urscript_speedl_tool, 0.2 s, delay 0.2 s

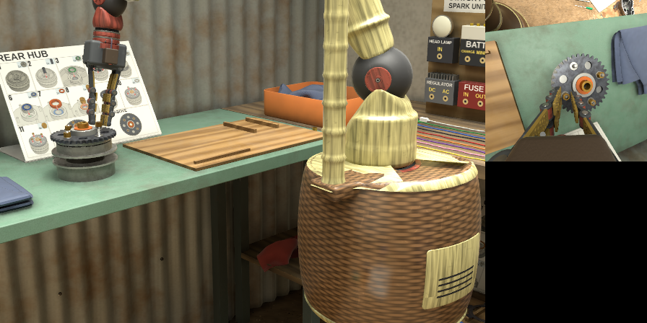R -349 337 1592, -12 97 -20, -84 -21 -51, 21. Base. Camera 1306, 0 27 96, 100 1 0

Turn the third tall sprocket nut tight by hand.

speedl(in_tool([0.000, -0.002, -0.001, 0.00, 0.00, 0.00]), a=5)
rq_move(233)
set_base([0.000, 0.000, 0.00])
